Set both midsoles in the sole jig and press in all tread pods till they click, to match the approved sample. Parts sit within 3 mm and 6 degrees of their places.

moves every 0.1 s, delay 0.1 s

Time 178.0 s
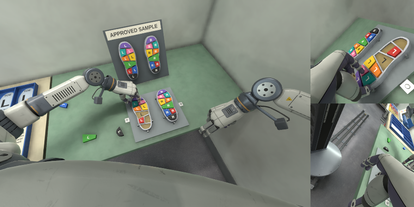C558 R562632299499600500406499466086t515496624i524598626m506598626r490540566l478539560e637569251 L475643341517599501402517489018t514476624i515430625m506456570r490460561l478460555e386595283 E510557

L512495502500500501500m500500502r500499503l500500502
L515500502m500500502r500500502
L514504503m500500502r500500502
L509510502r500500502l500500502
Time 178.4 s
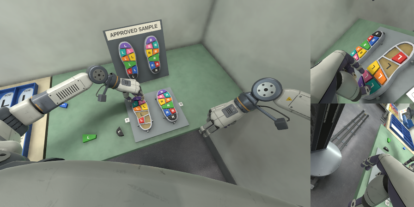C558 R562632299499600500406499466086t515496624i524598626m506598626r490540566l478539560e637569251 L480643341516599501402516489018t514476624i515430625m506456572r490459564l478460557e388596285 E510557

L503513500m500500502
L500515499r500500501
L500519499500500501500l501500501
L500520499t500502501
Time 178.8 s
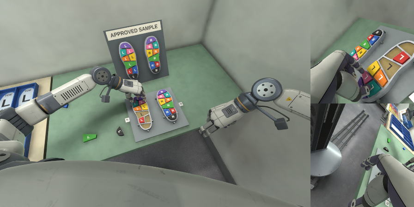C558 R562631299499600500406499466086t515496624i524598626m506598626r490540566l478539560e637569253 L481645343516599502402516489016t515474623i515430625m506456574r490459566l478460559e391598287 E510557

L501519499t500504502
hold
Lt500505502
L502516498t499506502
L502504499t499506503
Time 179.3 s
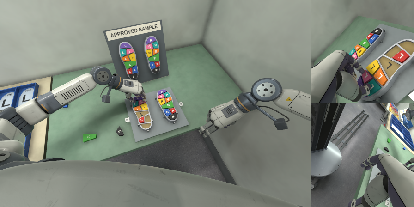C558 R562632299499600500406499466086t515496624i524598626m506598626r490540566l478539560e637569253 L481645343514599502402514489015t515473623i515430625m506456574r490460566l479460559e391598288 E510557

L500492497499500498500t500510503i500497500
L495487491500497499500t501510502
L488487480500493501500t500504500i500498500
L480492465500488503500t500498499
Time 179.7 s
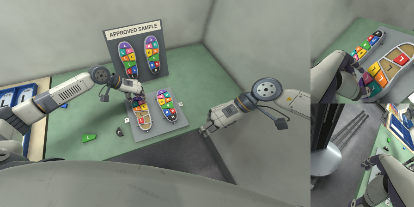C558 R562631298499600500406499467086t515496624i524598626m506598626r490540566l478539560e637569251 L479641339514599502402514486026t515483626i515428625m506456574r490459566l479460559e386594283 E510557

L474496455499484505500t500496499
L472498451498483505500t500497499
L472500451498484505500
L474503454497485505500
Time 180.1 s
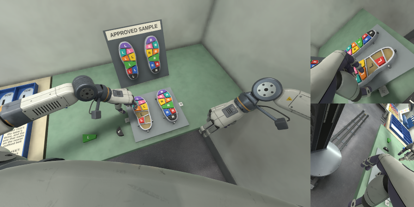C558 R562631299499600500406499467086t515496624i524598626m506598626r490540566l478539560e637569251 L470640323507600503406508467023t515479625i515428625m506456574r490459566l479460559e375585272 E510557

L478505460497486504500
L485507472498489503500
L491508485499493502500
L496506495
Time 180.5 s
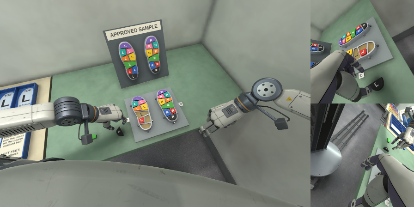C558 R562631299499600500406499467086t515496624i524598626m506598626r490540566l478539560e637569252 L460642306501600500415501448022t515479625i515428625m506456574r490459566l479460559e366569262 E510557

hold
hold
L500500500
L500502500
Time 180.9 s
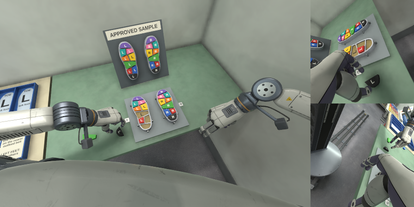C558 R562631299499600500406499467086t515496624i524598626m506598626r490540566l478539560e637569251 L459643305500600500416500447022t515479625i515428625m506456574r490459566l479460559e366569262 E510557

L500511500
L500520500500501501500
L500522500
L500519500
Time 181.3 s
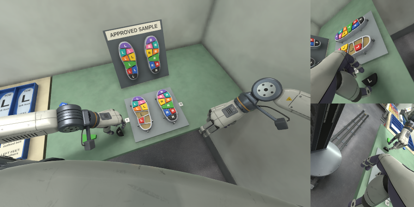C558 R562631299499600500406499466086t515496624i524598626m506598626r490540566l478539560e637569251 L459648305500600500415500447022t515479625i515428625m506456574r490459566l479460559e367572262 E510557

L500514500
L500510500t500494500i500506500
Lt500498500i500503500
Lt501493499i501506499m500500499r500500499l500500499
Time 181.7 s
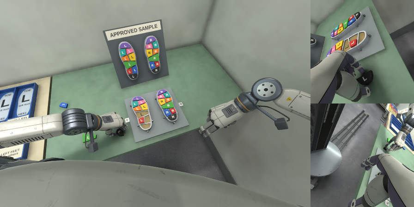C558 R562631299499600500406499466086t515496624i524598626m506598626r490540566l478539560e637569251 L459654305499600500415500447017t515476625i515431625m506456574r490459566l479460559e368577261 E510557

Lt500495500i500505500m500501500r500501500l500501500
hold
Lt499497500m500500501
Lt500498499i500502499
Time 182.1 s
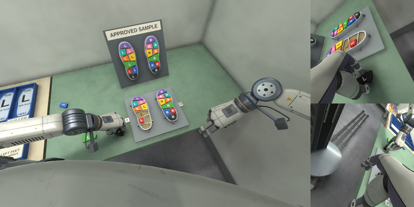C558 R562631299499600500406499466086t515496624i524598626m506598626r490540566l478539560e637569251 L459654305499600500415500447012t515472625i515434626m507457574r490460566l479461559e368577261 E510557

Lt501494498i501506498m500500498r500499498l500499499
Lt501490497i502510497m500500497r500500497l501500497
Lt501490497m500500497r500500497l501499497
L500499500t501490497i501510497m500500497r500500497
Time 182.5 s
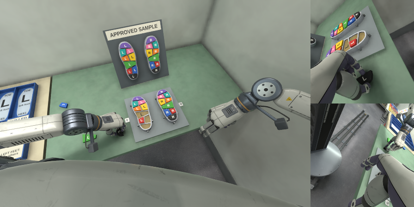C558 R562632299499600500406499466086t515496624i524598626m506598626r490540566l478539560e637569251 L459654305499600500415499447010t515471624i516435625m507457572r490460564l479461557e368577261 E510557

L500492500t501490498m500500497r500500497l501500498
L500484501500499500500m500500497r500500497l500500498
L501480506500492500500m500500497r500500497l500500498
L504480514500485500500e501502504
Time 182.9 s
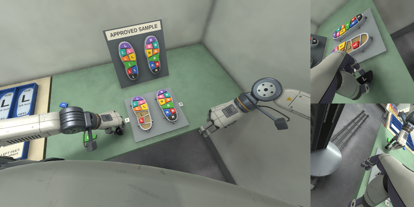C558 R562632299499600500406499466086t515496624i524598626m506598626r490540566l478539560e637569251 L459648306499600500418499443010t515471624i515436625m507456568r490460560l479460554e367575261 E510557

L515479524499478500500m500500497r500499497l500499498
L526479532500472500500
L538485527500469500500m500500497l500499498
L546491517500467500500m500499498r500499498
